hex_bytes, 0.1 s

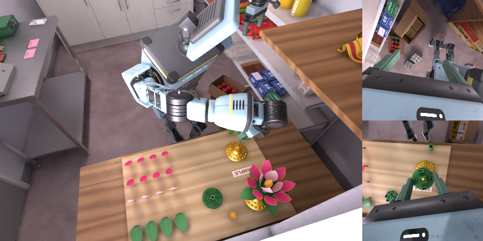R 218 686 426, -18 94 29, 85 1 52, 51. L 331 549 974, 0 100 0, -76 0 -65, 110. Base. Camera 890, -6 81 59, 100 7 0

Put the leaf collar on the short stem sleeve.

80F8008438008008008EA800800800800800800000800800800
